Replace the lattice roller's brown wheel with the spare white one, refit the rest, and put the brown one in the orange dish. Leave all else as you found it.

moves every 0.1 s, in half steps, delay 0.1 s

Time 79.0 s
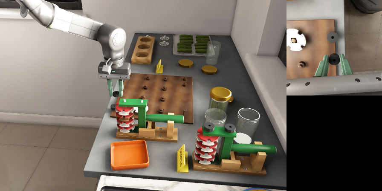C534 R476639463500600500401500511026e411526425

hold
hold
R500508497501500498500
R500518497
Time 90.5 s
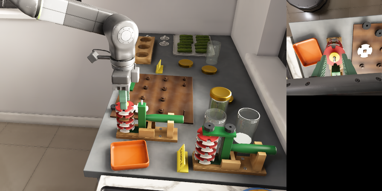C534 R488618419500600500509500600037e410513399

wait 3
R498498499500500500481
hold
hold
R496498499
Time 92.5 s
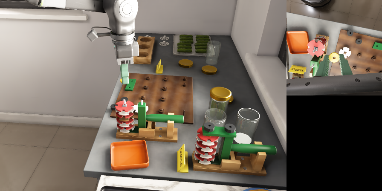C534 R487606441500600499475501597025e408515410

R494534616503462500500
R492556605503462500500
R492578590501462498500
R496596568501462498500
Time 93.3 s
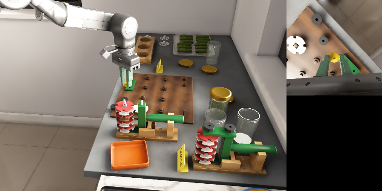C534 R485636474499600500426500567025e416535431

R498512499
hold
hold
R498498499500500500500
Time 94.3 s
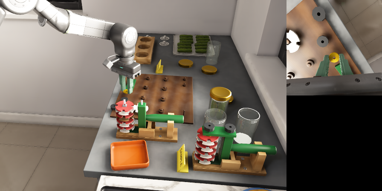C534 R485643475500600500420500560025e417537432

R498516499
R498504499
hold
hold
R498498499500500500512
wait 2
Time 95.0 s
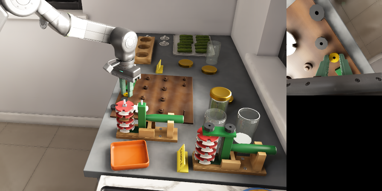C534 R485645474500600500420500560025e418538433

hold
hold
hold
R498490499
R498474499
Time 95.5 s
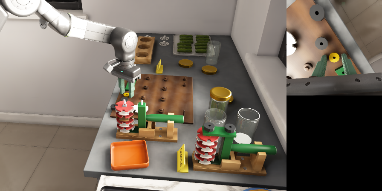C534 R485645474500600500420500560037e418538433

R498444496500506500500
R499408492500518500500
R500386474500526500500
R499382452500528500500
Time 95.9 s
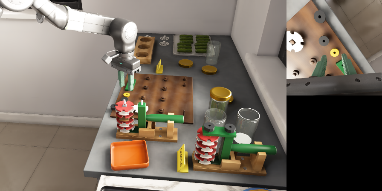C534 R485630473500600500425500566037e414529427

R502394426500528500533
R503412404500528500500
R505438385500528500500
R504462374499528502500
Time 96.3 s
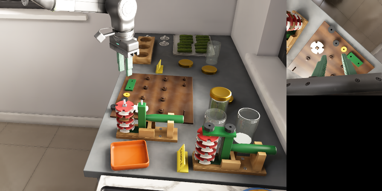C534 R486609455500600501441500581052e408517413

R504482370499528502500
R504496370498528499500
R504512387498526499500
R501528420500526500500
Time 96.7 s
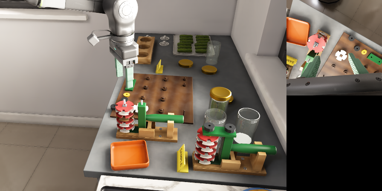C534 R488606427500600500460500591070e407511400

R500550457499522502500
R499574484
R498578496498502499500
R497560500
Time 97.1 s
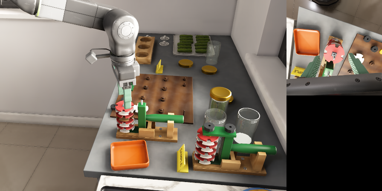C534 R488619419499600500471500596070e412514400

R497536500
R497516500
R497504500
hold
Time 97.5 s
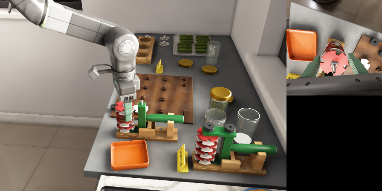C534 R488626419500600500471500596070e414515401

hold
R498498499500500500482
hold
hold
hold
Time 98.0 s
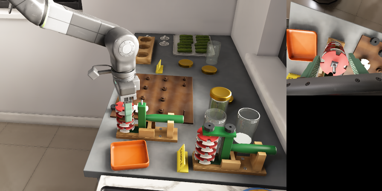C534 R488627419500600500471500596057e414516401

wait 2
R497498500500500500491
R497490500
R497478500
R496460499
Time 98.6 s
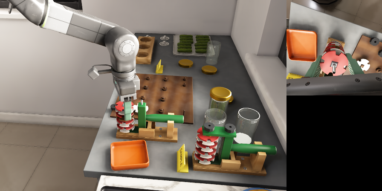C534 R488625419500600500471500596057e413515401

R496446499
R498436499
R500436500
R505448506
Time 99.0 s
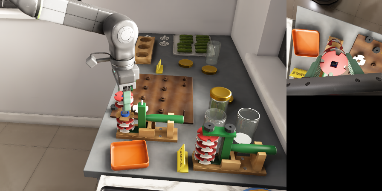C534 R488614419500600500471500596057e408511398

R513460515
R529474528
R547482541
R561494555
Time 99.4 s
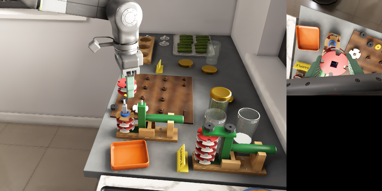C534 R493606424500600500471500596057e412514401

R568506562
R566522561
R563536556
R553554549
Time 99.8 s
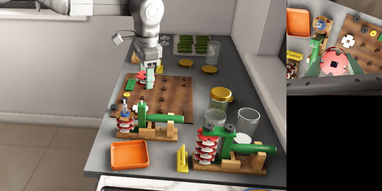C534 R508609437499600500471500596057e425529411

R544570541
R531582529
R521586519
R511578511
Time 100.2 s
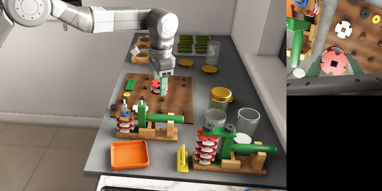C534 R517625445499600500471500596057e434543417

R504566505
R500544500
R498524499
R498508499
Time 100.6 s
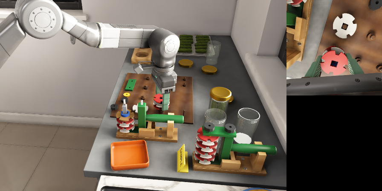C534 R519638446500600500471500596057e436548418

R497502500
R497500500
hold
hold
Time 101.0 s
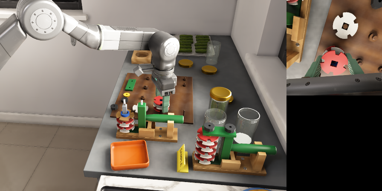C534 R519639446500600500471500596057e437548418

hold
R498506499
R498516499
R498520499
R498514499
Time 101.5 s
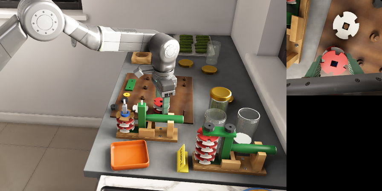C534 R519642446500600500471500596057e437550419

hold
R498508499
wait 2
R498502499
R498496499
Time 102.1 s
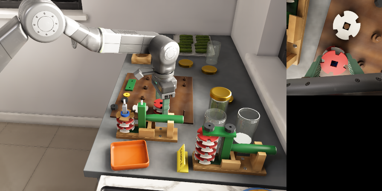C534 R519642446500600500471500596057e437550419

R498494499
hold
R497498500
R499502502
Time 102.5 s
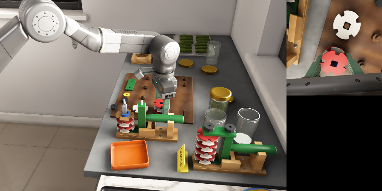C534 R519642446500600500471500596057e437550419

R499506502
R498506499
R498508499
hold
hold
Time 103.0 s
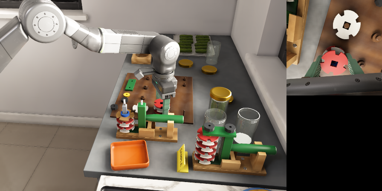C534 R519642446500600500471500596057e438550419

R498498499
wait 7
R497498500500500500513
hold
hold
hold
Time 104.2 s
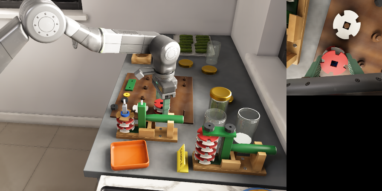C534 R519642446499600500471500596057e438550419

hold
hold
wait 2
R498494499500500497500
R498486499
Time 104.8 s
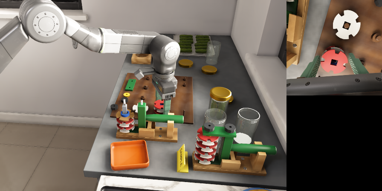C534 R519643446500600500471500596070e437550419

R497468500
R496444499501502498500
R490412493501508498500
R481388485500516500500
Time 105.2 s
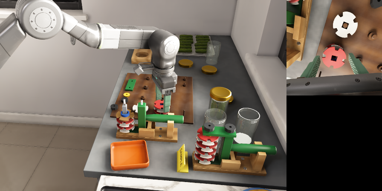C534 R519634446501600500472500596070e434544417

R465386470500520500500
R446400456500520500469
R425426437499520502500
R412452427499520502500
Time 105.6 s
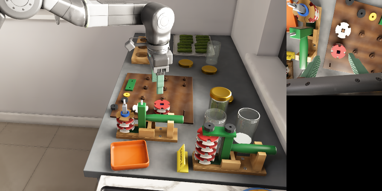C534 R510611438501600500486500599070e422525409

R407478424500520500500
R411498426500520500500
R431520442499520502500
R457538464499520502500
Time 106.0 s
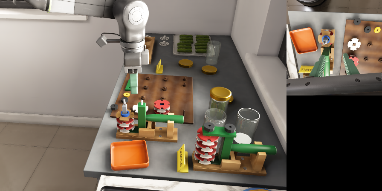C534 R492608422501600500502500600039e408511399

R479566484
R491584495500504500500
R497576500
R499550502
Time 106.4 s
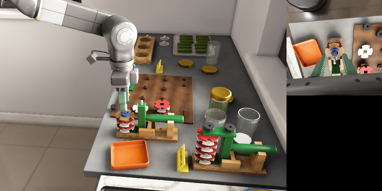C534 R488623419501600500509500600039e413514401

R498524499
R497508498
hold
R497504500
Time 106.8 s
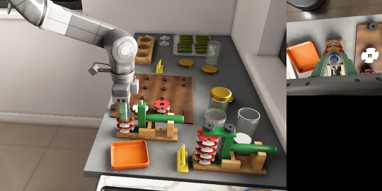C534 R488628419501600500509500600039e414515401

hold
hold
R498504499500500500484
hold
hold
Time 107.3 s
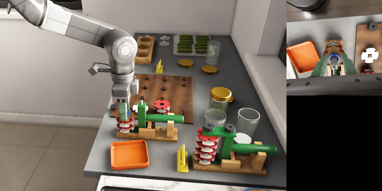C534 R488628419501600500509500600039e414516401

hold
hold
hold
R497500500500500500494
R496486499499500502500
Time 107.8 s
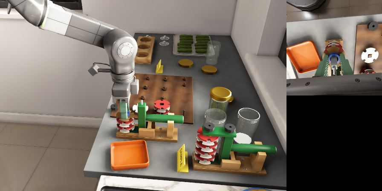C534 R488628419501600500509500600027e414516401

R496464499
R498426499
R499402502
R503414512
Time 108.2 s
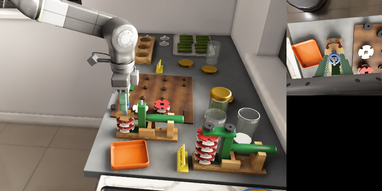C534 R488614419500600500509500600027e409511399

R508444529
R520474559
R531494584
R535522592500502500500
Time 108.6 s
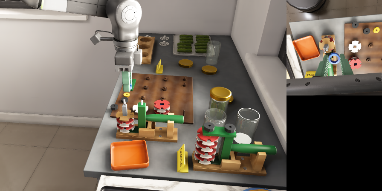C534 R492607431500600499509501600027e411514404

R531548584
R524574567
R518594549
R510602530
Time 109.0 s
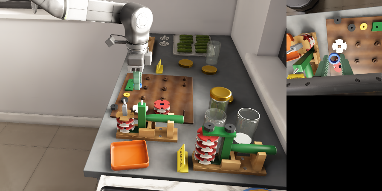C534 R499622446500600499510501599027e420526415

R503596515501502498500
R501568506
R499538502
R497518500
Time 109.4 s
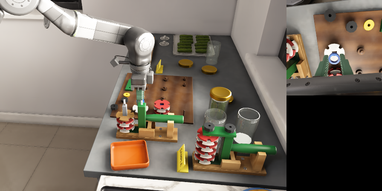C534 R500638448500600500511500599027e425533419

hold
R497500500
hold
hold
R498508499
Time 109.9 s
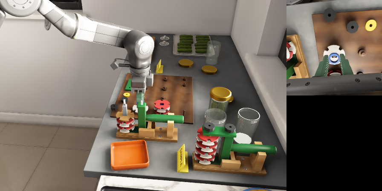C534 R499639449500600500511500599027e425534419

R498516499
R498516499
R497510500
hold
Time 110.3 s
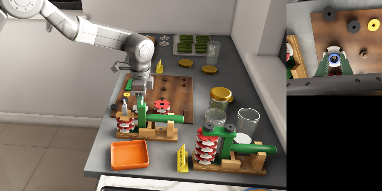C534 R500642449500600500511500599027e426535420

R497500500
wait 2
R498500499500502500512
hold
R498500499500500500500
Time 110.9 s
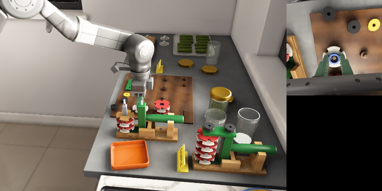C534 R499642449500600500512500599027e426535420

hold
hold
hold
R497494500
R497480500
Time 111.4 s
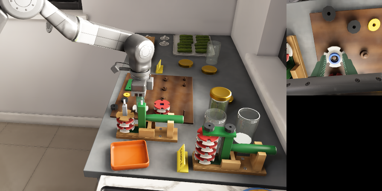C534 R500642449500600500511500599039e426535419

R497450498
R495416494
R491394485500498500500
R488384473
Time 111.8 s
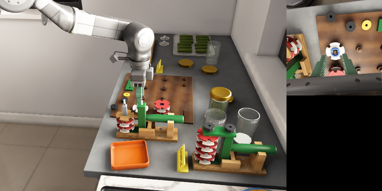C534 R499626447500600500511500599039e421528416

R480390454500498500531
R473408434
R465440415
R460472401
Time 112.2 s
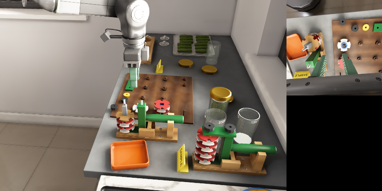C534 R494607433500600500510500600041e411515405

R463500411499498502500
R472524438
R484556468
R491588488
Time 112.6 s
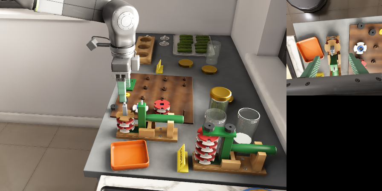C534 R488612419500600500509500600070e408511399

R497592498
R497568500
R497538500
R497516500
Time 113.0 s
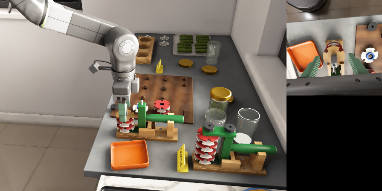C534 R488628419499600500509500600070e414516401

R498504499
hold
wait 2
R497496500500500500481
hold
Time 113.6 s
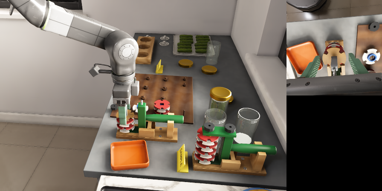C534 R488629419500600500509500600070e415516402

hold
hold
hold
hold
R498494499501500498492
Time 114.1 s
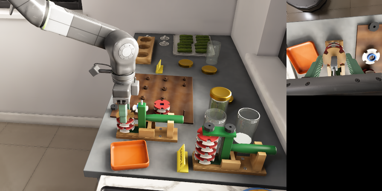C534 R488629419499600500509500600057e415516402

R498486499
R497470500
R497452500
R497436500
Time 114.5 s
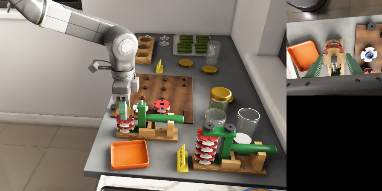C534 R488623419500600500509500600057e412514400

R497424500
R498426493
R500440480
R503462457
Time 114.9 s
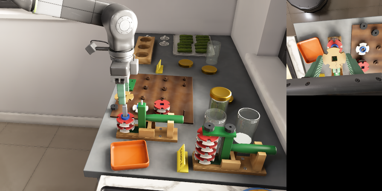C534 R488608417500600500509500600057e407510397

R507484429500502500500
R508508415
R509532416
R507560429
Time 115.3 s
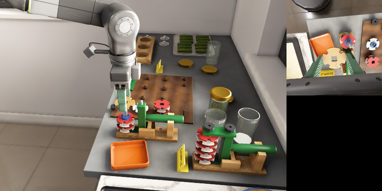C534 R490609401500600501510499600057e408509390

R504586445
R502596464500502500500
R500596477
R499578489
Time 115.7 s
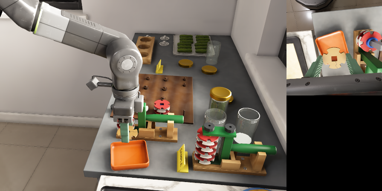C534 R491629392499600501511499599057e418515389

R498550496498502499500
R496524499
R497510500
R498504499
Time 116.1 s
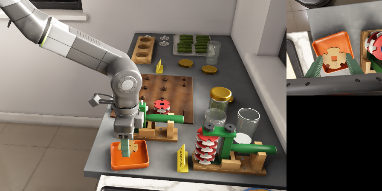C534 R491637391500600500512500599057e421518390

hold
hold
R497496500
hold
hold
